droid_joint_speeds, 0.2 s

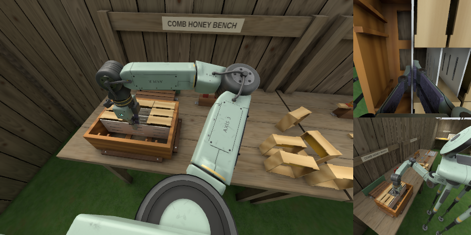R joints 25 107 -78 123 -71 91 9, 529 244 90, 2 0 -100, 100 0 2, 3. Torso joints 611. Base. Head 8 49. Camera 233 11 518, 65 9 -75, 14 -99 0

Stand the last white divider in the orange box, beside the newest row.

[0.00, 0.00, 0.00, 0.00, 0.00, 0.00, 0.00, 0.85, 0.000, 0.000, 0.000, 0.00, 0.00, 0.00]
